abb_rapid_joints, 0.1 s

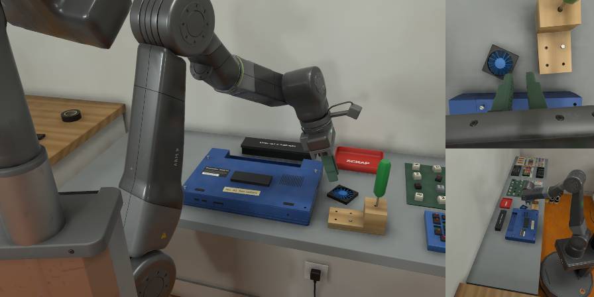R joints 40 28 89 -21 57 77, 358 -419 906, -9 -31 -95, -96 28 0, 17. Torso joints 326. Base. Camera -486 -192 1438, 88 3 -47, 0 -100 -5
MoveAbsJ [40.2,28.4,89.1,-21.0,56.6,76.9], vmax, fine, tool0;
g_MoveTo 17.2;
Set_torso [325.7];
Set_base [0.0,0.0,0.0];

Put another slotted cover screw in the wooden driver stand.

MoveAbsJ [35.5,31.0,83.4,-20.7,61.4,81.6], vmax, fine, tool0;
Set_base [0.0,0.2,0.0];
